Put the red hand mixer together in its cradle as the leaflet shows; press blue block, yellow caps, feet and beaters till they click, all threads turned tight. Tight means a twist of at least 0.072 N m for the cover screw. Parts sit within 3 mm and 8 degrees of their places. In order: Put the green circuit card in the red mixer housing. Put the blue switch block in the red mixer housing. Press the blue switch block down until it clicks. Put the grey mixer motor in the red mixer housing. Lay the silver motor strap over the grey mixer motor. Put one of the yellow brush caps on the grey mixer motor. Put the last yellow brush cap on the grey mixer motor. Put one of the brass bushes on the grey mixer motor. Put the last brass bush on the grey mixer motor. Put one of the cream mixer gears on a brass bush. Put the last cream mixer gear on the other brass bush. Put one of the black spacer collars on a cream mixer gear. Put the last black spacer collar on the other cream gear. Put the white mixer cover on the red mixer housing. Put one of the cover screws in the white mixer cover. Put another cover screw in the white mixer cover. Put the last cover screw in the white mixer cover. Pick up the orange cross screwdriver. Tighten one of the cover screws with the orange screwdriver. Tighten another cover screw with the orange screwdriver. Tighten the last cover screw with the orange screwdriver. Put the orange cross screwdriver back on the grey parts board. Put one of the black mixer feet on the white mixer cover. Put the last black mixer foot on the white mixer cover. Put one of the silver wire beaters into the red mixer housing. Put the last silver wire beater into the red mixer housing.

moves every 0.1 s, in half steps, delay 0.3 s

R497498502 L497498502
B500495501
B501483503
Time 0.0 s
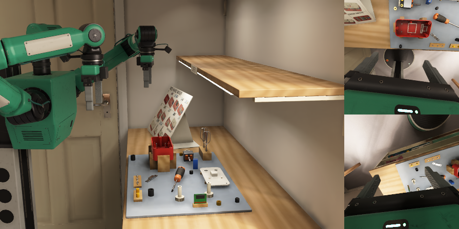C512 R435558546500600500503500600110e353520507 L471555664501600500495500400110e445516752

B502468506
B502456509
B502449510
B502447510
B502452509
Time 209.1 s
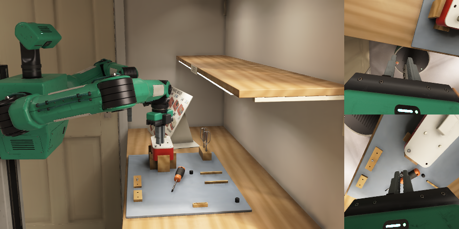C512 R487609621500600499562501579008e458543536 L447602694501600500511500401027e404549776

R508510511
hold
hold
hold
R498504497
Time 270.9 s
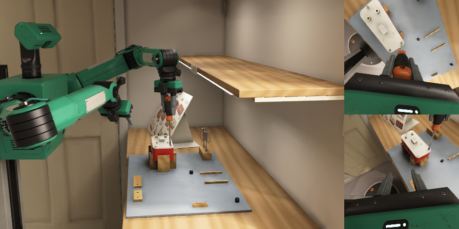C512 R450584603519565574597501475046e411554474 L494579631503600500564498423033e452530714

L494498502503620500500
L496498501501610502500
L497498502501570502500
hold
hold
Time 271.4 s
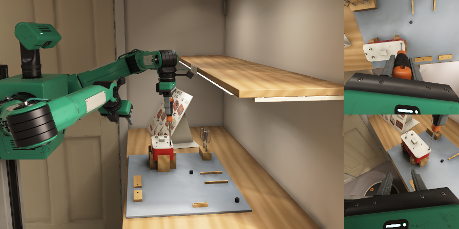C512 R450584603519565574597501475046e411554474 L494579631504600501459502409033e454536715

hold
L497494502497490500500
L498490504497474500500e496488501
L498490504497440500500e494482499
L500494503497406500500e495482496
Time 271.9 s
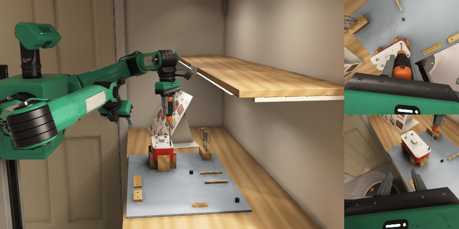C512 R450584603519565574597501475046e411554474 L494579631504600501443503418033e454537715

L498496501496392501500
L500498503496388501500
L500498503497388500500e492478496
L500498503497388500500
L498496501496388498500
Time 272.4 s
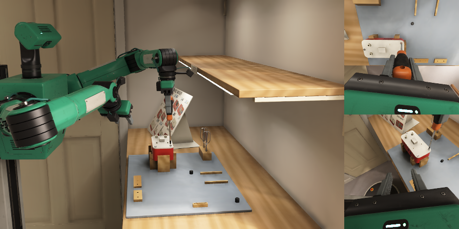C512 R450584603519565574597501475046e411554474 L494578631504600500512499401033e453532715

L500498503496396498500
L500504503497436500500
L497506502498486501500e500498497
L497506502500544500500
L497502502503592500500
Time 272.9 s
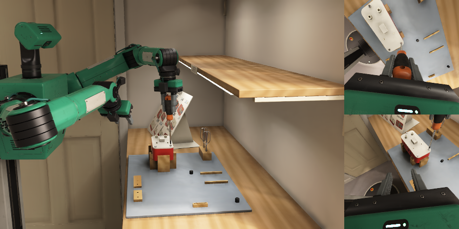C512 R450584603519565574597501475046e411554474 L495578631504600500590496456033e451527714

L497500502503614500500
L497500502503618500500e510524500
L496500501503618500500
L496500501503618500500
L497500502503620500500
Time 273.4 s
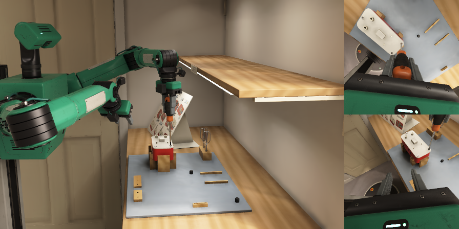C512 R451584603519565574597501475046e411553474 L494579631504600500545499411033e452531715

L497500502503612500500e507520500
L497500502500570500500
hold
hold
L497498500500500500500
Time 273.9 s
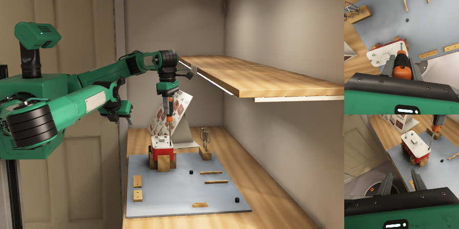C512 R451584603519565574597501475046e411553474 L494580631504600500445502416033e454536715

hold
L498496501498498501500
L498492504497490500500
L498490504497476500500
L497490502497440500500
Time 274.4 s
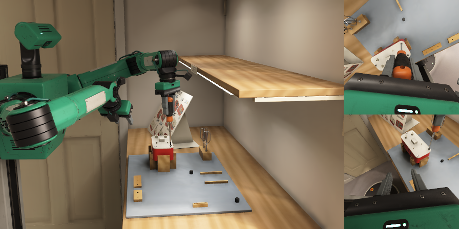C512 R451584603519565574597501475046e411553474 L494580631504600501442503419033e454536715

L498494501497406500500
L498498501497390500500e494478495
L498498501496386501500
L500496503494386499500
L500498503497388500500e493478493
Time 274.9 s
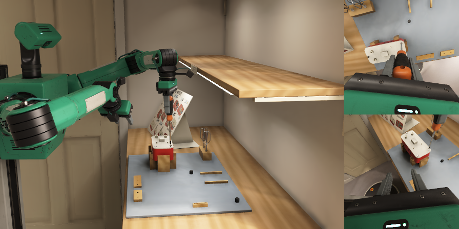C512 R450584603519565574597501475046e411553474 L494578631504600500491501400033e453533715

L500498503497388500500
L500498503497396500500
L500504503497434500500
L497508502499484498500
L497508502502546499500
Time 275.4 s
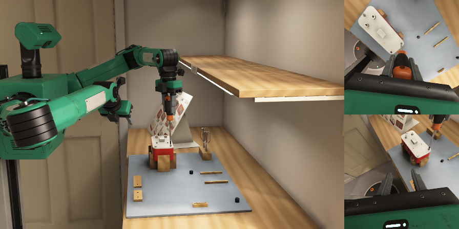C512 R450584603519565574597501475046e411554474 L495578631503600500582497443033e451527714

L497504502503594500500e508520501
L498502501503616500500
L497502502503620500500
L497502502503618500500
L497502502503620500500e508524501
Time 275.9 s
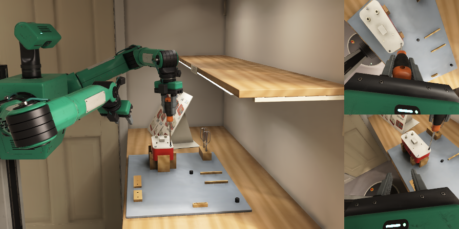C512 R450584603519565574597500475046e411553474 L494580631504600500564498423033e452530715

L497502502503622500500
L497502502503614500500
L497502502503570500500
L498502501500526500500
hold
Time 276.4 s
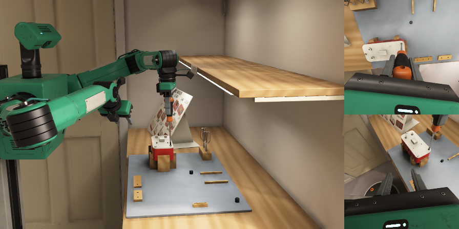C512 R450584603519565574597500475046e411554474 L494580631504600500460502409033e454536715

hold
L497494502500490500500
L497488502497474500500
L498488501497440500500e495482496
L500494503497406500500e494478495
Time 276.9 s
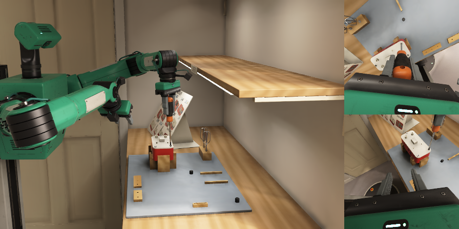C512 R450584603519565574597500475046e411554474 L494580631504600500442502418033e454537715

L498496501497390500500
L498498501496388501500
L500498503494388499500e494478495
L501498504496386498500
L498496504497388500500
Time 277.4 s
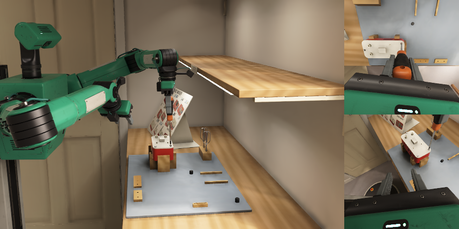C512 R450584603519565574597500475046e411554474 L494578631503600500522499403033e453532715

L497498502497396500500
L498504501497434500500
L498506501499484498500
L498506504500546500500e504510499
L497504502503594500500
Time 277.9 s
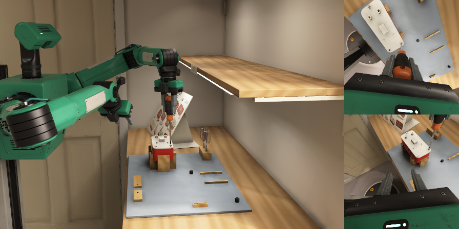C512 R450584603519565574597501475046e411554474 L495578631504600500590497456033e451527714

L498502501503614500500
L498500501503618500500
L497500502503620500500e510524500
L497500502502620499500
L497500502502618499500
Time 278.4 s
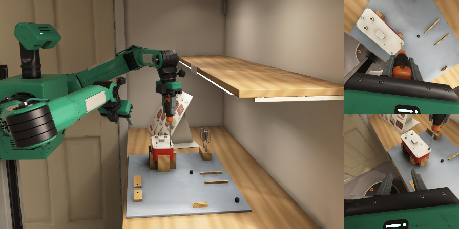C512 R450584603519565574597501474046e411554474 L495580631503600500545499411033e453532715

L497500502503610500500e507520500
L497500502503570500500
hold
hold
hold
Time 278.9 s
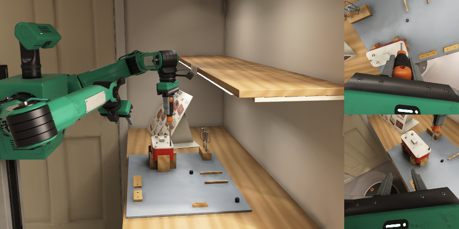C512 R451584603519565574597501475046e411554474 L494580631503600500446502416033e454536715

L497494502498490501500
L498488504497474500500
L498488501497440500500
L498492501497406500500
L498496501497390500500e494478495
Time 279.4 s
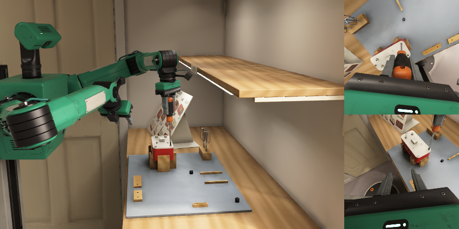C512 R451584603519565574597501475046e411554474 L494579631503600500446502416033e454536715

L500498503497388500500
L500498503496388501500
L500498503494388499500e494480495
L500498503496388498500
L497498502497396500500
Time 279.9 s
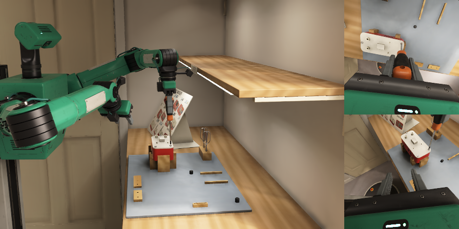C512 R450584603519565574597501475046e411554474 L494578631503600501533499406033e452531715

L497502502497434500500
L498506501499484498500
L498506501502544499500
L497504502503592500500e509520499
L497502502503616500500
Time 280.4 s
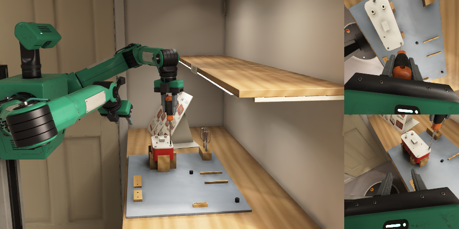C512 R450584603519565574597501475046e411554474 L495579631504600500591496459033e451527714

L498502501503622500500
L498502501503620500500e510524500
L497500502503618500500
L497500502502620499500
L497500502502610499500
